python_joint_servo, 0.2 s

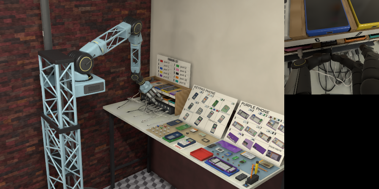R joints -10 64 15 101 58 -35 51, 817 198 100, 59 -14 -79, -19 -98 3, 0, tips 0 -15 159, 30 95 176, 0 8 161, -30 95 176. Torso joints 764. Camera -784 -1840 1063, 55 76 -34, 81 -58 1
arm.servo_j([-0.171, 1.113, 0.264, 1.755, 1.004, -0.606, 0.889])
arm.gripper.move(0.000)
arm.move_thumb(0.000, -0.015, 0.159)
arm.move_index(0.030, 0.095, 0.176)
arm.move_middle(0.000, 0.008, 0.161)
arm.move_ring(-0.030, 0.095, 0.176)
torso.move(0.764)

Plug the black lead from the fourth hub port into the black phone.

arm.servo_j([-0.177, 1.116, 0.265, 1.751, 1.012, -0.608, 0.886])
arm.move_thumb(0.000, -0.010, 0.156)
arm.move_index(0.030, 0.094, 0.177)
arm.move_middle(0.000, -0.001, 0.155)
arm.move_ring(-0.030, 0.094, 0.176)
